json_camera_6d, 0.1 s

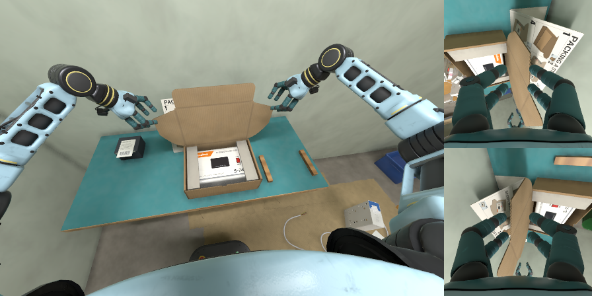R 217 -184 601, -47 30 83, 10 95 -29, 35, tips 19 -25 131, 19 25 131, -19 25 131, -19 -25 131. L -266 -114 546, 37 20 91, -19 -94 28, 35, tips 19 25 131, 19 -25 131, -19 -25 131, -19 25 131. Base. Head -9 53. Camera 722, 0 -60 -80
{"right": {"position": [0.217, -0.184, 0.601], "rotation": [0.877, 0.055, 0.477, 0.096, 0.953, -0.288], "gripper": 0.035, "thumb": [0.019, -0.025, 0.131], "index": [0.019, 0.025, 0.131], "middle": [-0.019, 0.025, 0.131], "ring": [-0.019, -0.025, 0.131]}, "left": {"position": [-0.266, -0.114, 0.546], "rotation": [-0.909, 0.278, 0.312, -0.190, -0.940, 0.285], "gripper": 0.035, "thumb": [0.019, 0.025, 0.131], "index": [0.019, -0.025, 0.131], "middle": [-0.019, -0.025, 0.131], "ring": [-0.019, 0.025, 0.131]}, "base": [0.000, 0.000, 0.000], "head": [-0.152, 0.928]}

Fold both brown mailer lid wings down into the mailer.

{"right": {"position": [0.215, -0.186, 0.603], "rotation": [0.878, 0.054, 0.476, 0.095, 0.954, -0.284], "gripper": 0.034, "thumb": [0.019, -0.026, 0.131], "index": [0.019, 0.025, 0.131], "middle": [-0.019, 0.025, 0.131], "ring": [-0.019, -0.025, 0.131]}, "left": {"position": [-0.261, -0.126, 0.556], "rotation": [-0.910, 0.282, 0.305, -0.198, -0.940, 0.278], "gripper": 0.035, "thumb": [0.019, 0.026, 0.131], "index": [0.019, -0.024, 0.130], "middle": [-0.019, -0.025, 0.131], "ring": [-0.019, 0.025, 0.131]}, "base": [0.000, 0.000, 0.000], "head": [-0.152, 0.928]}
